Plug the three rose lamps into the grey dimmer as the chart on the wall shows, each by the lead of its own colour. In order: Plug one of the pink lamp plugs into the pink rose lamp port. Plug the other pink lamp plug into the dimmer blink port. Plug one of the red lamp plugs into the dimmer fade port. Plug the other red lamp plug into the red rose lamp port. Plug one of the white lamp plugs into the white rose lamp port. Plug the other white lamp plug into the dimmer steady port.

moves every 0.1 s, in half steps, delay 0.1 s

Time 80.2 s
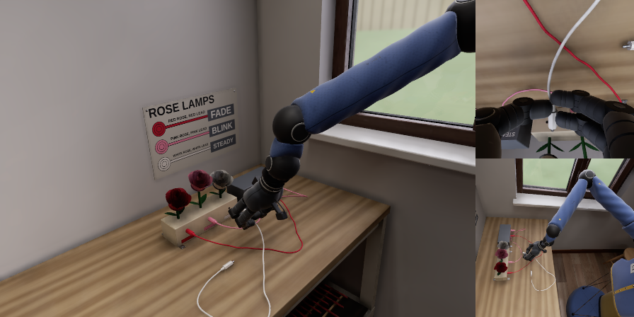C522 R501629450469584544416497446000t500486659i515504660m485512660e620501429

R487520551460480464500e402506498
R481520549467486474500
R478518541479492483500
R480514531490498491500
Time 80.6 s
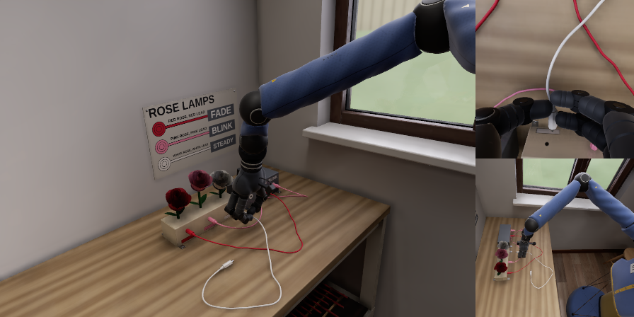C522 R499635464491599510429501430000t500486659i515503660m485512660e601502428

R485506517t500506497i500497498m500494498
R494502506t500504498i500498499m500496499
hold
hold
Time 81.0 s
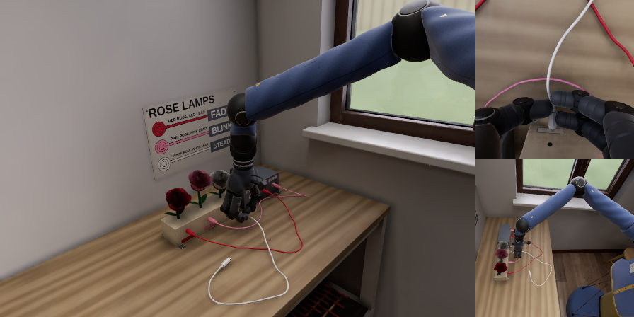C522 R496638469495600505429500429000t500486659i515504660m485512661e593505428

hold
hold
hold
hold
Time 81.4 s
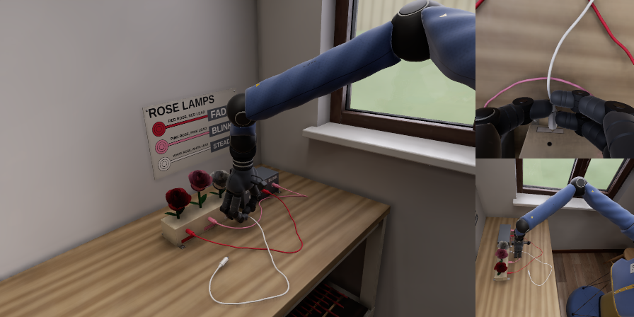C522 R495638469495600505429500429000t500485659i515504660m485512661e593505428

hold
R492496506506508506500
R485496513509514511500
R487498513506508508500m500496498
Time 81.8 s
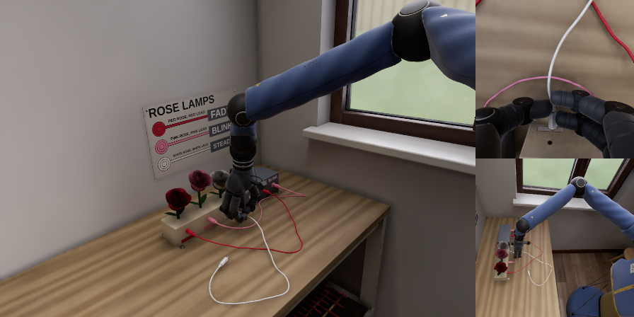C522 R495638469493599507428500431000t500485659i515504660m485512661e594505429

R487496511
R490496507
R490498503502500500500
R492498504
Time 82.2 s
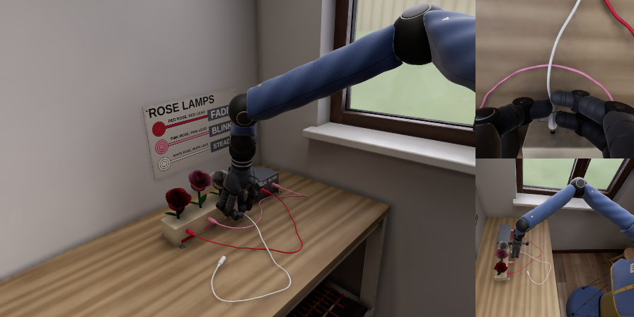C522 R492638472490599510425499434000t500485659i515504660m485512661e595507429

R494496506
R494494506
R492494506t500505497i500497498m500495498
R490494507t500506497
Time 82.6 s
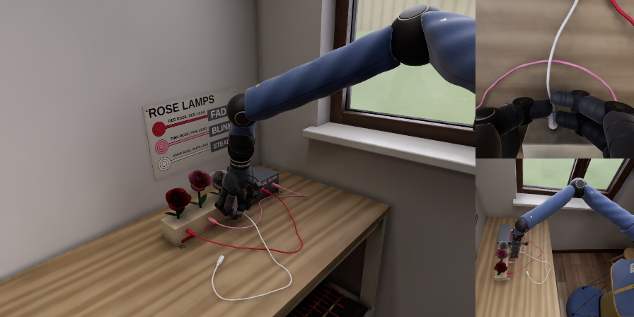C522 R491638474490599510425499434000t500485659i515504660m485512661e593507429

R488496507i500496498m500494497
R485496509t500507496
R485498509i500496497m500493496e478502497
R490500505e482506499
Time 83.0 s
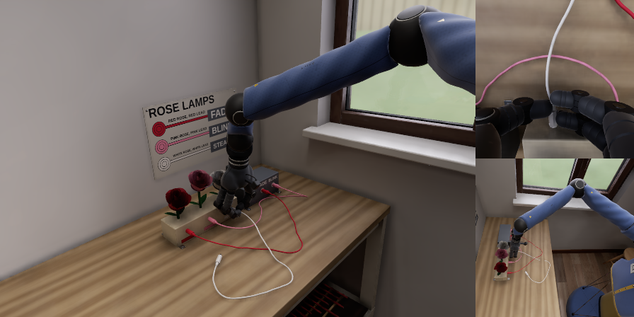C522 R490637475490599510425499434000t500486659i515503660m485513661e592508429

Re488506499
R496498500
R502498496
R502496494
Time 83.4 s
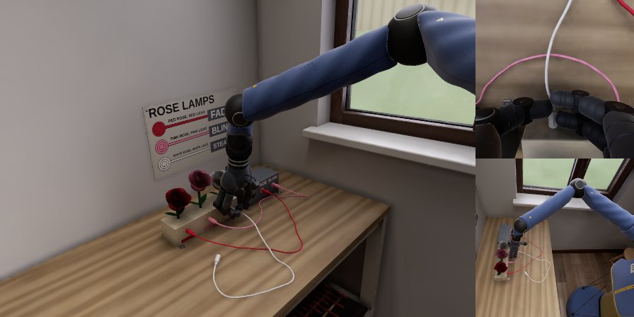C522 R490638475490599511425499434000t500486659i515503660m485512661e591507428

hold
R500496496
hold
Ri500496498m500494497
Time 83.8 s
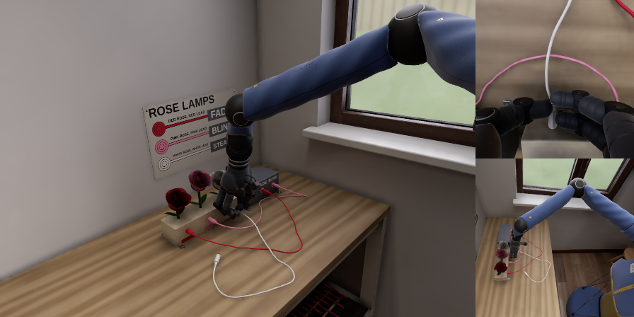C522 R490638475490599511425499434000t500486659i515503660m485512661e592507429

Rt500504498i500498499m500495498
Rt500503498i500500499m500497498
Rt500498499i500507500m500502499
Rt500493499i500515500m500508499
Rt500491500i500516500m500510500
Ri500512500
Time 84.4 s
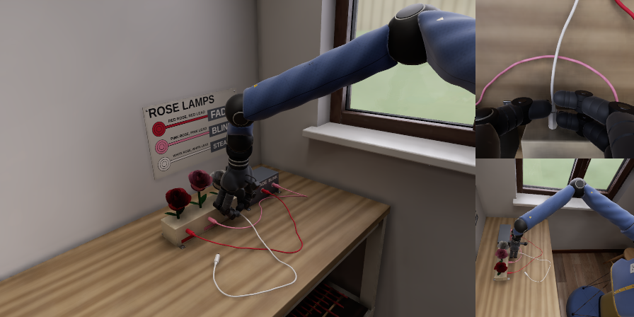C522 R490638474490599510425499434007t500483658i515510660m485514660e592507428

hold
Rt500499500
hold
R502488492
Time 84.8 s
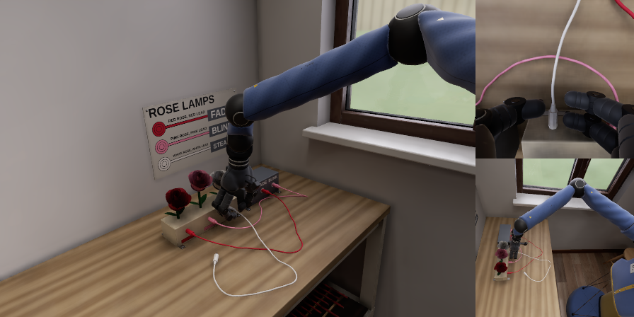C522 R490638474490599510425499434023t500476659i515522660m485522660e592507428

R507474482
R512462469510502507500
R510460459525508517500
R507464450534512528500
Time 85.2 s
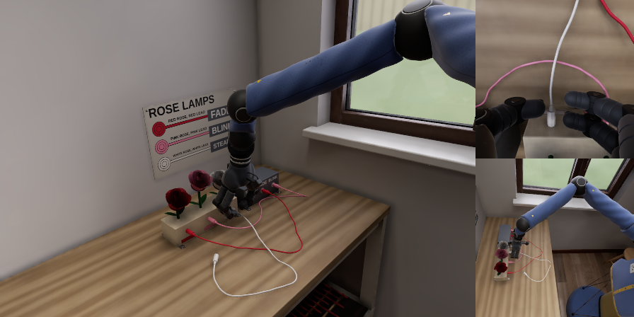C522 R491633471488598513425500434023t500476659i515522660m485522660e597503428

R501470444540516536500e584502505
R496474438540520542500e570512504
R488478425535526548500e550530507
R479484411519532547500e520542509
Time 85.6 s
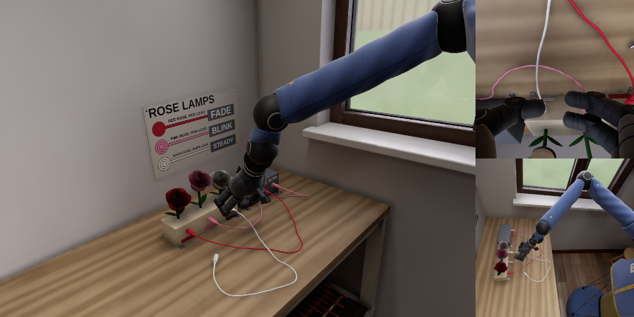C522 R491626461469585543417498444023t500476659i515522660m485522660e614502429

R468490396494536542500e483538509
R460500394470538528500e452522505
R457512405450538505500e424506500
R460520426437534482500e416512497
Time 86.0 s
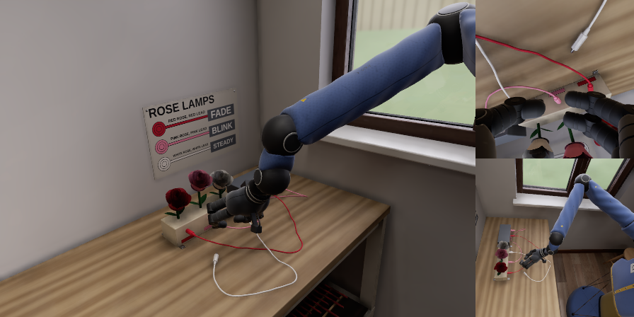C522 R485624440459575552409472468023t500476659i515522660m485522660e611507430

R469524448436530468500e408520495
R476528463440526461500
R480530469448524461500
R484536473460520468500e407518485
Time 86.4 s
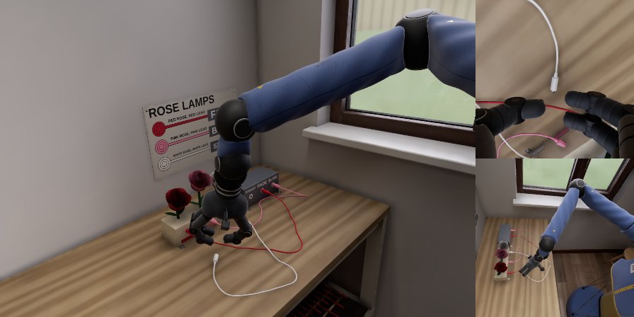C522 R479629428479595525402479499024t500476659i515522660m485522660e592510429

R489534481479514483500e439514488
R495526490492508494500e472520496
R500516494e488516499
hold
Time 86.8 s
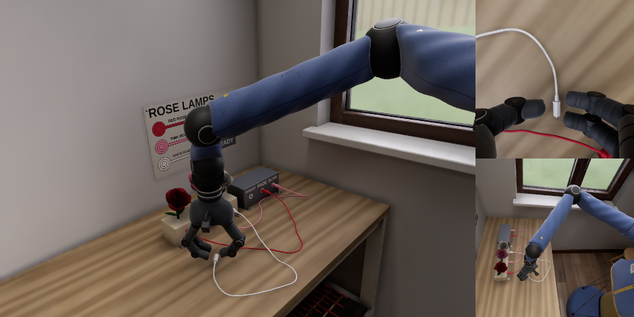C522 R477638423499600503401499515024t500476659i515522660m485522660e579513427

hold
R494512502500490500500
R492528504500484500500
R496532502500488500500
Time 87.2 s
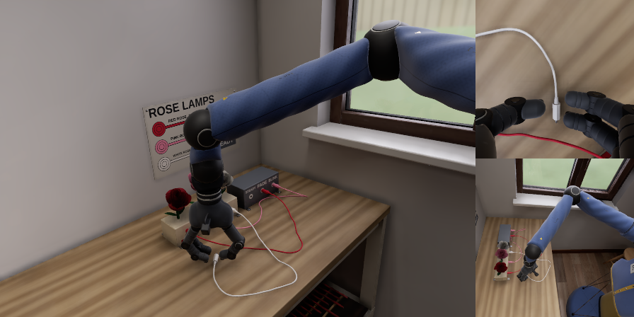C522 R476640423499600502401499512024t500476659i515522660m485522660e577514427

R498524500
R500516498
R500510498
R500504498
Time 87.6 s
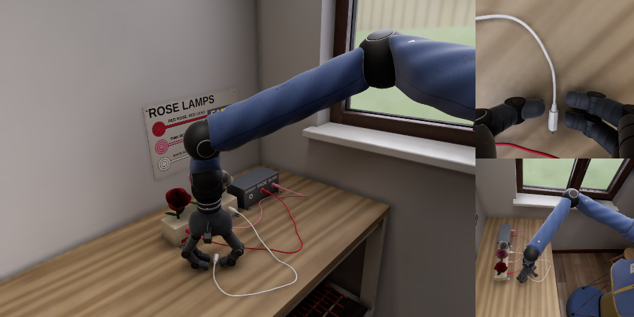C522 R476646423499600502400499507024t500476659i515522660m485522660e576518427

hold
hold
Rt500505500i500496500m500495500
hold
Ri500496500m500495500
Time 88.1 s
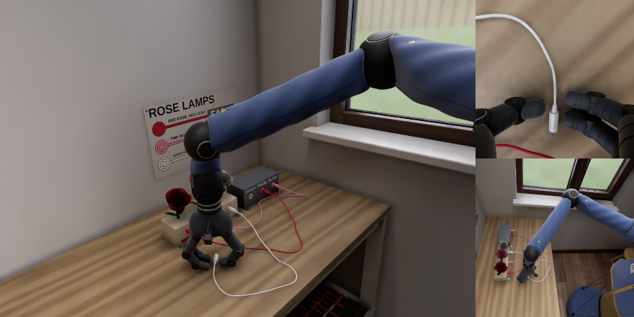C522 R476646423499600502400499507023t500477658i515522660m485522660e576518427

Rt500503501i500496501m500495500
R500502498i500496501m500495500
Rt500502501i500496501m500495500
Rt500503500i500495500m500495500
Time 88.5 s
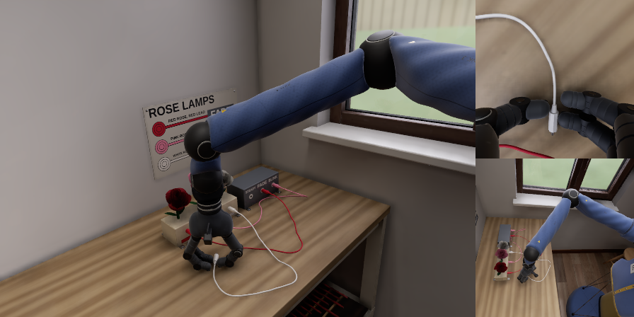C522 R476646423499600502400499507011t500482658i515516660m485515660e576518427

Rt500503500i500495500m500495500
Rt500499500i500495500m500501500
Ri500496501m500501500
Rt500500501i500501501m500499500
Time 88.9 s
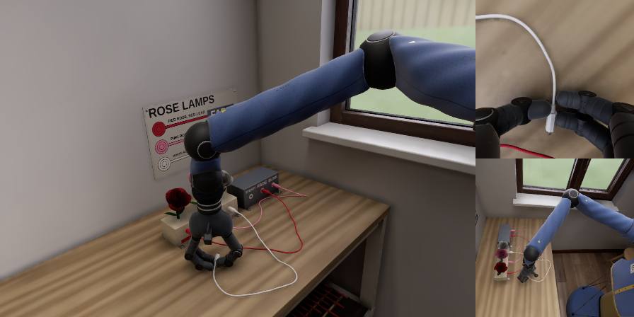C522 R476646423499600502400499507005t500484658i515511660m485512660e576518427

Rt500502500i500501500m500497499
Rt500505498i500499498m500495498
Rt500506497i500497498m500494497
R502492500t500505498
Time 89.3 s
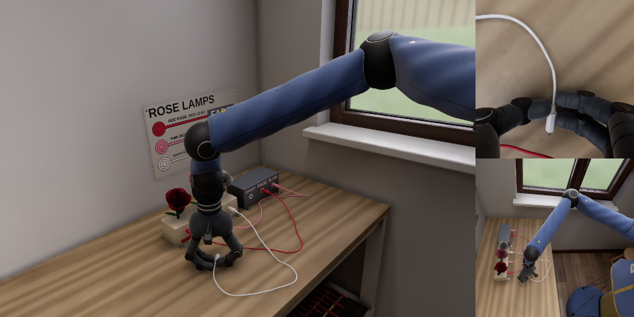C522 R476646423499600502400499507004t500484658i515510659m485512660e576519427

R504470502502498500500m500495498
R511452511512494509500m500495499
R523442519525486521500t500502500i500500501m500497500e576456510
R534444528538480530500
